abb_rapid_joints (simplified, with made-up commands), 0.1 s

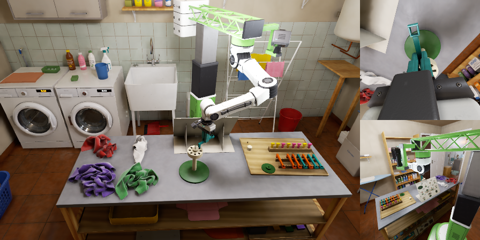R joints 9 87 106 93 -86 -74 153, 590 -397 219, 0 0 -100, 97 24 0, 9. Torso joints 584. Base. Camera 1477 -1005 1074, -74 37 -56, 44 90 0
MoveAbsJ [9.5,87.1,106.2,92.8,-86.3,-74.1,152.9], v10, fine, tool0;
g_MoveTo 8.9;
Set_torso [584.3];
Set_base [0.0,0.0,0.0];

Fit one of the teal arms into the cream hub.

MoveAbsJ [9.5,86.6,106.5,92.5,-85.8,-73.8,152.9], v40, fine, tool0;
g_MoveTo 0.2;
